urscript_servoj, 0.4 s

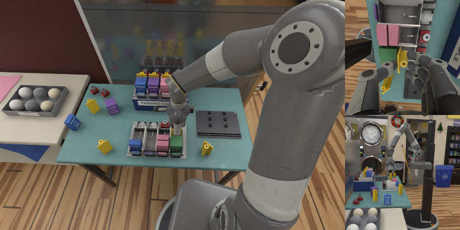R joints -6 25 34 123 -33 46 30, 403 261 1006, -3 -1 -100, 97 22 -3, 24, tips 0 -24 176, 30 19 177, 0 23 179, -30 18 178. Torso joints 847. Base. Head 15 56. Camera 9 176 1704, 54 15 -83, 27 -96 0
servoj([-0.1129, 0.4379, 0.6013, 2.1463, -0.5681, 0.8009, 0.5239])
rq_move(215)
set_thumb([0.000, -0.024, 0.176])
set_index([0.030, 0.019, 0.177])
set_middle([0.000, 0.023, 0.179])
set_ring([-0.030, 0.018, 0.178])
set_torso([0.847])
set_base([0.000, 0.000, 0.0000])
set_head([0.2697, 0.9779])

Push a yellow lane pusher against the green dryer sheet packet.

servoj([-0.1139, 0.4338, 0.5948, 2.1531, -0.5488, 0.8062, 0.5563])
rq_move(241)
set_thumb([0.000, -0.021, 0.175])
set_middle([0.000, 0.017, 0.177])
set_base([0.000, 0.000, -0.0002])
